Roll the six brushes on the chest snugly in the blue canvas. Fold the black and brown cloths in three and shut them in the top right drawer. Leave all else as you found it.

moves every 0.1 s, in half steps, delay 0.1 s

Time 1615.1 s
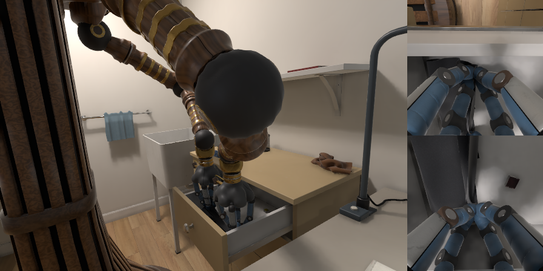C510 R521613410504600500596496474000t500492681i510502681m499512681r487497680e511498316 L498611451501600504526496596000t500509681i512500681m502490684r488502682e472484532

R483498493497500503500 L481500492
R483500493 L484500491497500503500
R484500491499500504500 L482500491497500503500
R486498492496500507500 L483500493496500507500
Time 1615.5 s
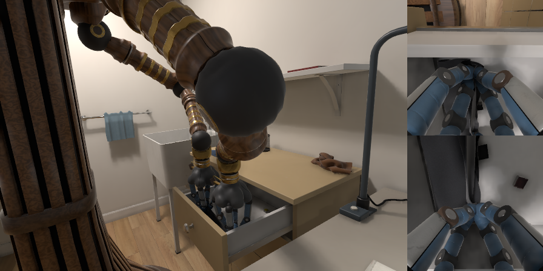C510 R518613409502600498596498474000t500492681i510502681m499512681r487497680e511498316 L495611449499600502526498597000t500509681i512500681m502490684r488502682e472484532

R487498494493500510500 L483502493495500511500
R487500494492500512500 L485502494492500512500
R487502494492500514500 L485502494492500514500
R487502494491500516500 L485502494491500516500
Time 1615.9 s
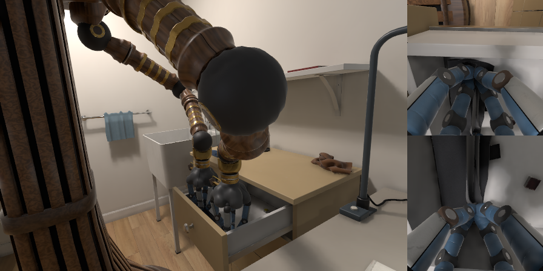C510 R515613407492599493596506474000t500492681i510502681m499512681r487497680e513498318 L491612447490599497526505596000t500509681i512500681m502490684r488502682e471485532

R489502495489500516500 L485504494491500516500
R488502497489500516500 L487504494489500516500
R491502495491500516500 L488504497489500516500
R491502495492500514500 L488504497492500514500
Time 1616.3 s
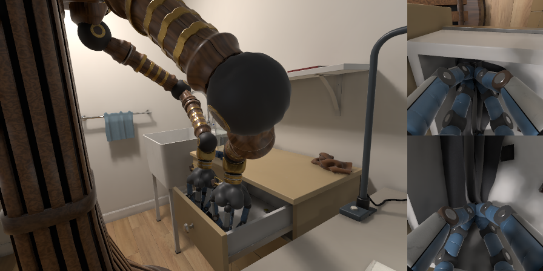C510 R513614406482597487595514473000t500492681i510502681m499512681r487497680e516499322 L489613446480597491525514596000t500509681i512500681m502490684r488502682e469487533

R493502496493500510500 L490502497494500513500e500506494
R494502498495500509500 L492502498495500509500e502502494
R494500498496500507500 L496500499496500505500
hold
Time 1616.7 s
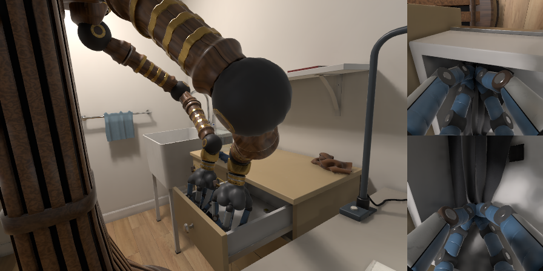C510 R511614405473595482594522472000t500492681i510502681m499512681r487497680e517500325 L487613445471595487523521595000t500509681i512500681m502490684r488502682e469488532

hold
hold
hold
R501494502501500496500 L501494502501500496500
R505488504504500493500 L505486506504500493500
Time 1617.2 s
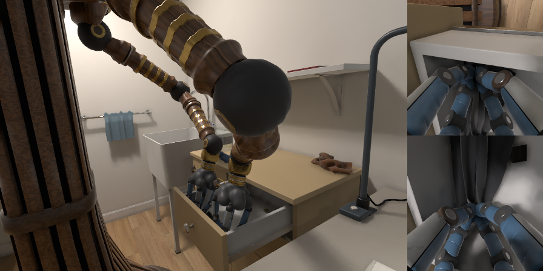C510 R511614405473595482594521472000t500492681i510502681m499512681r487497680e517500325 L487613445471595487523521595000t500509681i512500681m502490684r488502682e469488532

R509482505508500488500 L508478509505500489500
R509478505509500484500 L512474510506500485500
R512472503510500480500 L514468510510500480500
R511466505513500479500 L510462509513500479500
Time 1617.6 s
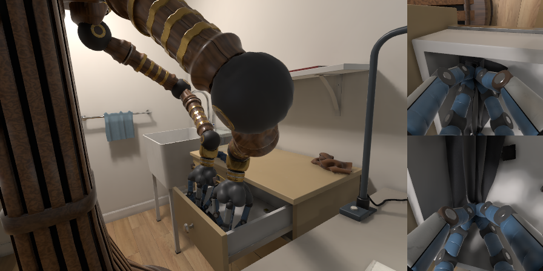C510 R514609406484598489596512473000t500492681i510502681m499512681r487497680e515497320 L490608447483598492525512596000t500509681i512500681m502490684r488502682e471483535

R505458504511500482500e496476470 L506454508509500482500
R502454501505500489500 L501450504506500487500
R502450501504500493500 L501448504504500493500
R500448500504500493500 L499446502504500495500e515468506
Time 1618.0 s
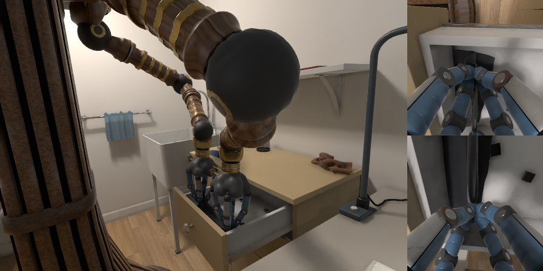C510 R515601407493600495596505473000t500492681i510502681m499512681r487497680e515493313 L492599448493600497526505596000t500509681i512500681m502490684r488502682e473477538

R500446500502500494500 L498444501504500495500e517464507
R498446499502500494500 L496446501504500495500
R498446499502500494500 L498446501504500495500
R500446500502500494500 L499446502504500495500
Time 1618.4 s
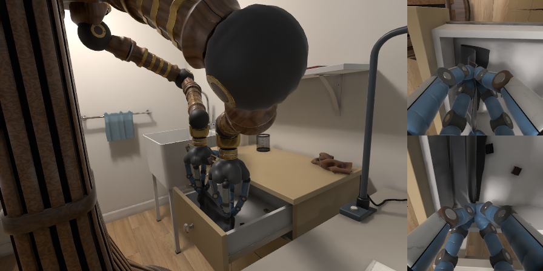C510 R516588407498600498596501473000t500492681i510502681m499512681r487497680e515488309 L492585448498600500526501597000t500509681i512500681m502490684r488502682e475470540

R501448502502500494500 L499448502503500497500
R501450502501500496500 L499450502503500497500
R503450503501500496500 L505448506503500497500
R507450504e516480496 L507448506503500497500e511464505
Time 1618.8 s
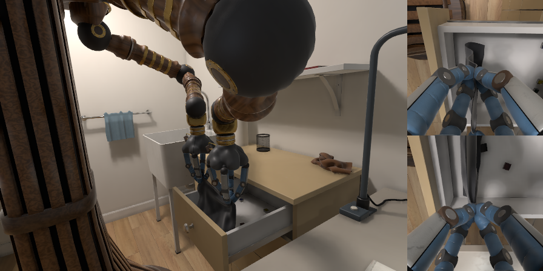C510 R517577408502600500596498473000t500492681i510502681m499512681r487497680e515485306 L493574449501600502526498597000t500509681i512500681m502490684r488502682e477464542

R510450507501500496500 L508450507e511462505
R512450508 L510450507502500499500
R512450508501500496500 L512452510503500497500
R514454510 L513454512
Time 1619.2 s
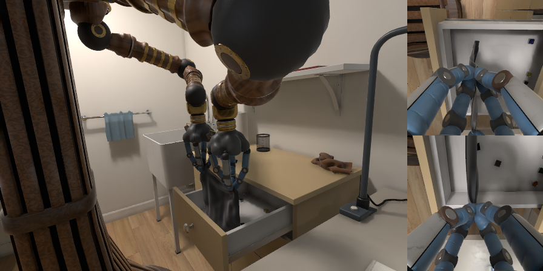C510 R520566409504600501596496473000t500492681i510502681m499512681r487497680e518481306 L496563450503600504526496597000t500509681i512500681m502490684r488502682e479456544

R514458508501500496500 L514456510501500498500
R514462508 L514462510501500498500
R512468508 L512468510
R508474507501498498500 L508474509502500499500
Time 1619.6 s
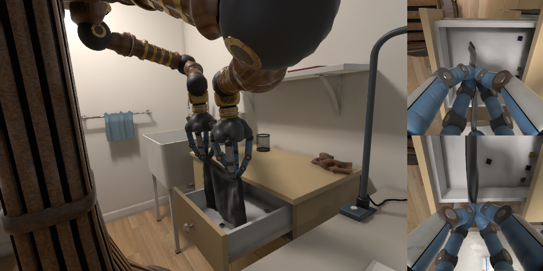C510 R523557411505600502596495473000t500492681i510502681m499512681r487497680e520479306 L500555452504600504526495596000t500509681i512500681m502490684r488502682e479451546

R507480506 L505480506
R505486504499500498500 L503484503501500498500
R501492502 L501490502
R498496501
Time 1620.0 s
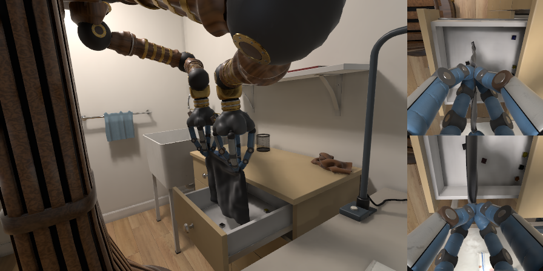C510 R525554412507600502596494474000t500492681i510502681m499512681r487497680e521478307 L501552453505600505526494596000t500509681i512500681m502490684r488502682e479449547

hold
hold
hold
hold
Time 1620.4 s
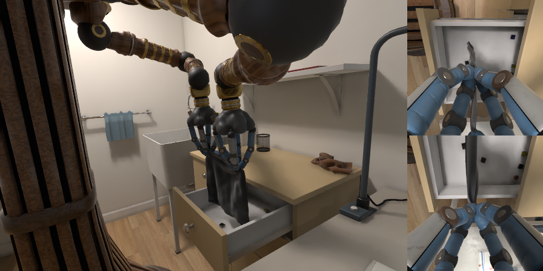C510 R525554412507600502596494474000t500492681i510502681m499512681r487497680e521478307 L501552453505600505526494596000t500509681i512500681m502490684r488502682e479449546

R498500499502500501500
L497496503e502492499
R500500500502500501500 L499494502
R500500500503500503500 L499490502501500498500
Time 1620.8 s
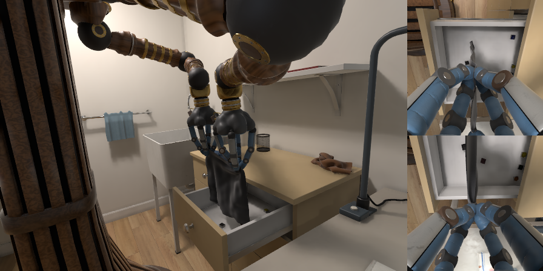C510 R525554412506600503596495474000t500492681i510502681m499512681r487497680e521478306 L501551453505600505526494596000t500509681i512500681m502490684r488502682e479447546

R502502501507500504500e492492485 L499488502
R502504501509500505500 L499486502
R502504499509498505500 L502484501
R504504499510498507500 L502482501501500498500
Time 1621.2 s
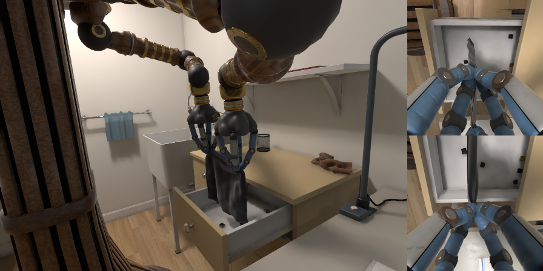C510 R526555413502600509597500474000t500492681i510502681m499512681r487497680e518477303 L502548453506600505526493596000t500509681i512500681m502490684r488502682e480446547

R504506501512500508500 L504480501
R503506503512500508500 L504480501502500499500
R503506503514498508500 L503478503502500499500
R505508504516498509500 L504476501501500498500
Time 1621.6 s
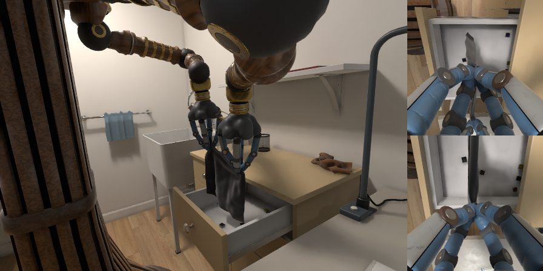C510 R526556414496598517596508475000t500492681i510502681m499512681r487497680e512477298 L503545453507600506526492596000t500509681i512500681m502490684r488502682e480443546

R504506507516500509500 L504474501501500498500
R504506507516500511500 L503472503501500496500
R502506509517498511500 L505472504
R503508511518498509500 L506472502501500498500e505476497
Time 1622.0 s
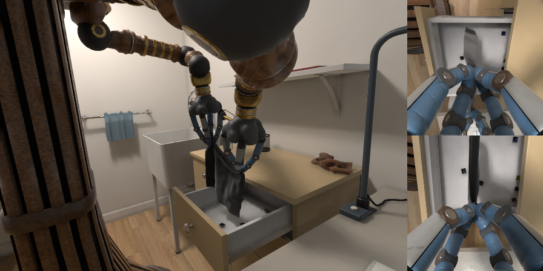C510 R527558415488595529596519477000t500492681i510502681m499512681r487497680e507478295 L505539454509599507525491596000t500509681i512500681m502490684r488502682e480440547

R502508513520500510500 L506472502502500499500
R500506513519500512500 L506470502503500497500
R500504515519500512500 L506470502
R499504516519500512500 L506470502501500498500
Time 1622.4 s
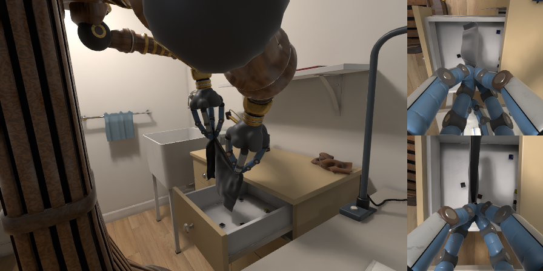C510 R527559419480589542594530481000t500492681i510502681m499512681r487497680e502482294 L507533454511599508525489596000t500509681i512500681m502490684r488502682e481435546

R499504518519500512500 L506468502501500496500
R498504520518500511500 L506468502
R498502522518498511500 L504470501501500498500
R496502522519498512500 L506470502501500498500
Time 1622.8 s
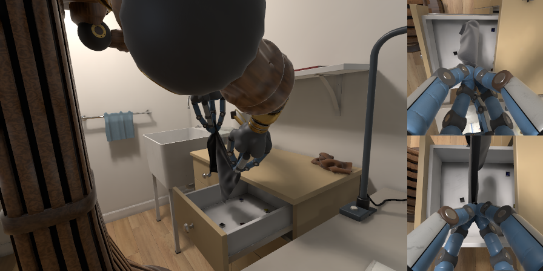C510 R527560424470578555590542488000t500492681i510502681m499512681r487497680e498487295 L509526454512599509525488596000t500509681i512500681m502490684r488502682e482431547

R496502522519500512500 L506470502501500496500
R495500524518500509500 L505470504
R495498524518500509500e491524516 L504470501502500499500e503474497
R493498523516500511500 L504470501502500499500
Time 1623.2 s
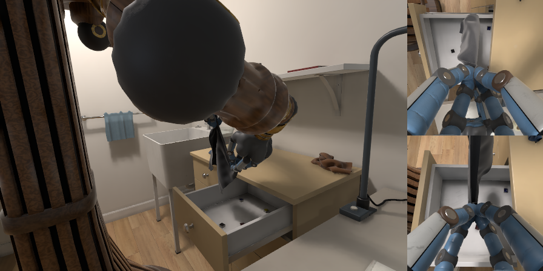C510 R526559429465568564586550494000t500492681i510502681m499512681r487497680e495492298 L511521454514599510525487596000t500509681i512500681m502490684r488502682e482427546

R493498523516500511500 L506472502501500496500
R493496523516500509500 L506474502
R494496521514500508500 L504474501501500498500
R492496521512500508500 L501476502
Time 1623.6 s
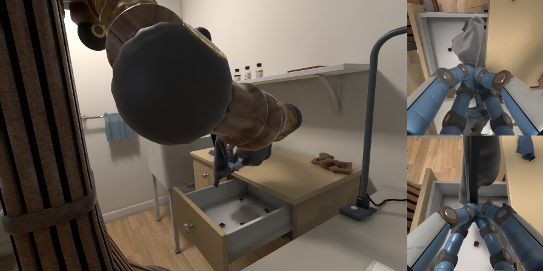C510 R524558435459556572581558501000t500492681i510502681m499512681r487497680e492498302 L513515454516598511525485596000t500509681i512499681m503490684r488502682e482424546

R494496521512500508500 L501478502501500498500
R494496519511500505500 L502480501
R495496515509500505500 L502480501501500498500
R494496515507500504500 L502482501
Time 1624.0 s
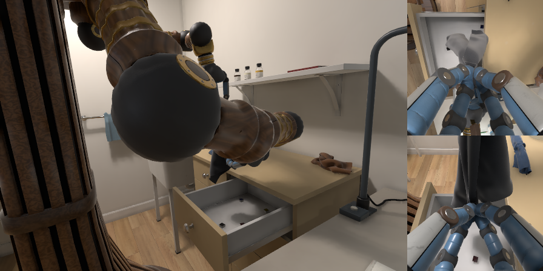C510 R523556439456547577578562507000t500492681i510502681m499512681r487497680e490503305 L514512454516598512525484596000t500509681i512499681m503490684r488502682e482421546

R494498513507500504500 L500484500501500498500
R495498509505500504500 L499488502
R496500505 L498490501
R496500505502500501500 L498492501
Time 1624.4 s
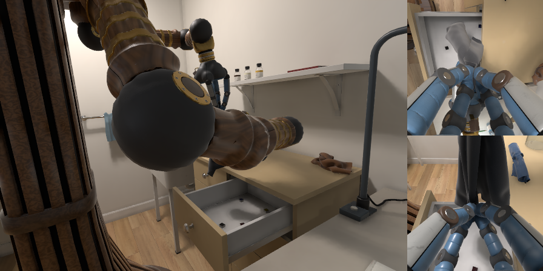C510 R523555441454542578576564509000t500492681i510502681m499512681r487497680e489505307 L515510455517598512525484596000t500509681i512499681m503490684r488501682e482420546

hold
hold
hold
hold
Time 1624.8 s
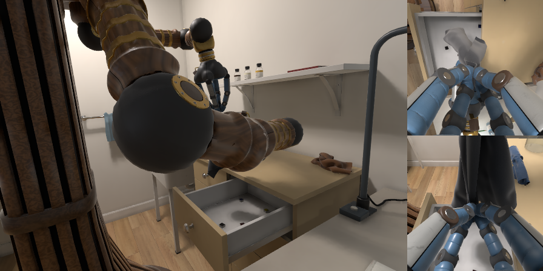C510 R522555441454541579576565510000t500492681i510502681m499512681r487497680e489505308 L515510455517598512525484596000t500509681i512499681m503490684r488502682e482420546

hold
hold
hold
hold
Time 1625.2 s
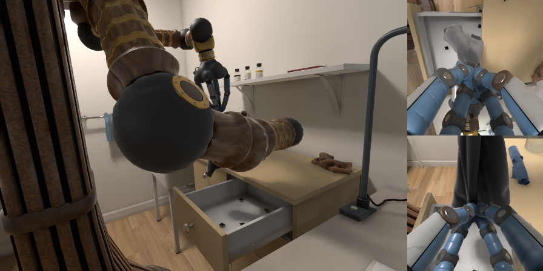C510 R522555441454541579576565510000t500492681i510502681m499512681r487497680e489505308 L515510455517598512525484596000t500509681i512499681m503490684r488502682e482420546

hold
hold
hold
hold
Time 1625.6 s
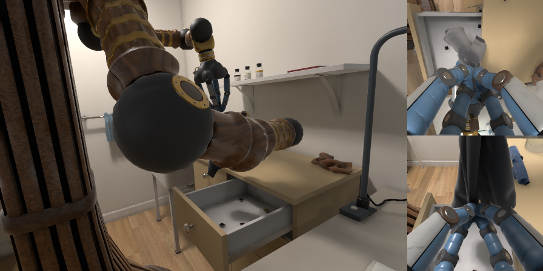C510 R522555441454541579576565510000t500492681i510502681m499512681r487497680e489505308 L515510455517598512525484596000t500509681i512499681m503490684r488502682e482420546

hold
hold
hold
hold
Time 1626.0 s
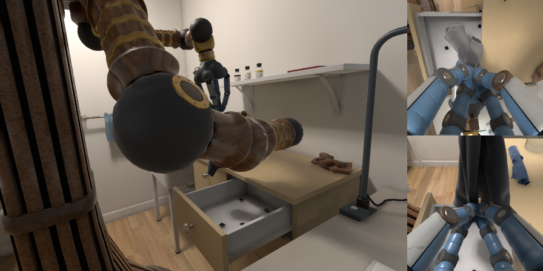C510 R522555441454541579576565510000t500492681i510502681m499512681r487497680e489505308 L515510455517598512525484596000t500509681i512499681m503490684r488502682e482420546

hold
hold
hold
hold
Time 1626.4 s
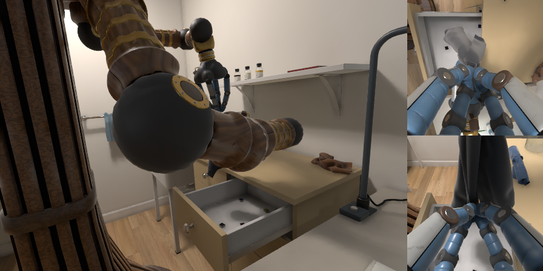C510 R522555441454541579576565510000t500492681i510502681m499512681r487497680e489505308 L515510455517598512525484596000t500509681i512499681m503490684r488502682e482420546

hold
hold
hold
hold
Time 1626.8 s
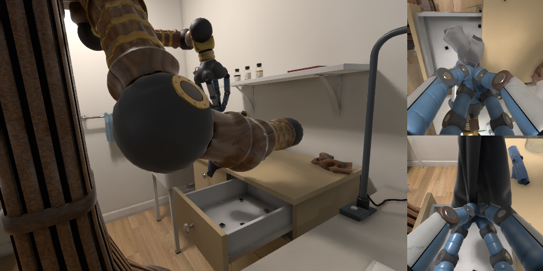C510 R522555441454541579576565510000t500492681i510502681m499512681r487497680e489505308 L515510455517598512525484596000t500509681i512499681m503490684r488502682e482420546

hold
hold
hold
hold
